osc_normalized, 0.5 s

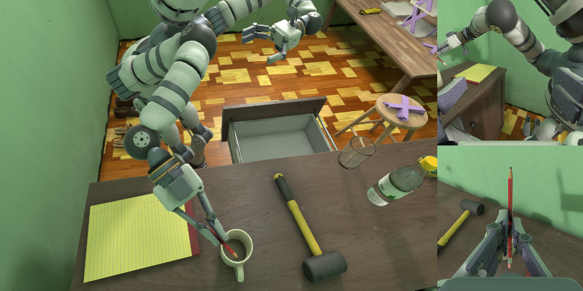R 544 -420 184, 88 -14 -46, -20 -97 -10, 5. L 324 69 255, -37 -93 -7, -93 37 5, 120. Camera 605 -507 650, -32 46 -83, 80 60 2

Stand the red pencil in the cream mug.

[0.312, 0.138, 0.056, -0.179, -0.344, 0.175, 0.95, 0.000, 0.000, 0.000, 0.000, 0.000, 0.000, -1.00]
